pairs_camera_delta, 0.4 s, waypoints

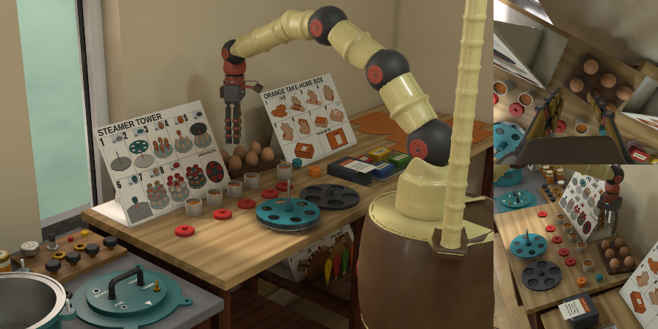R -38 -99 2441, 0 94 35, 24 -34 91, 55. Base. Camera 928, 0 -93 -36

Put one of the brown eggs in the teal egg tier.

position x=-1 y=+88 z=+35 rotation rx=+0.6 ry=-0.4 rz=+0.3 | base forward=+0 left=+0 turn_left=+0.0
